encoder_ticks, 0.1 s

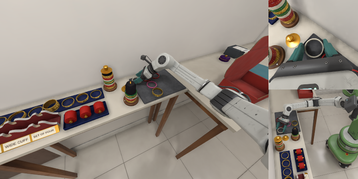R joints 75 56 -74 76 -96 61 -47, 904 -214 932, 59 39 -71, 56 -83 0, 67. Torso joints 450. Base. Camera 504 143 1373, 53 -45 -72, -64 -77 0
2906,2687,1201,2913,961,2741,1515,67,450,0,0,2048

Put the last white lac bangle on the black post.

2904,2722,1225,2947,965,2774,1562,64,450,0,0,2048
